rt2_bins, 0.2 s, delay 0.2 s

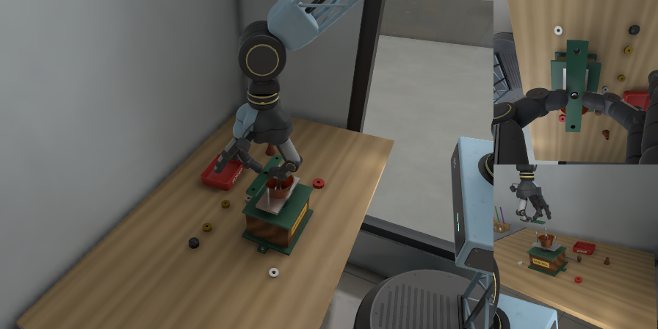R 580 197 247, 1 0 -100, 99 -12 1, 16, tips 0 -22 158, 30 104 172, 0 18 160, -30 96 176. Camera 366 763 767, 32 -70 -63, -93 -37 -6

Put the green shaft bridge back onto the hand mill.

0 127 112 117 128 128 126 252 128 128 128 128 128 128 128 128 128 128 128 128
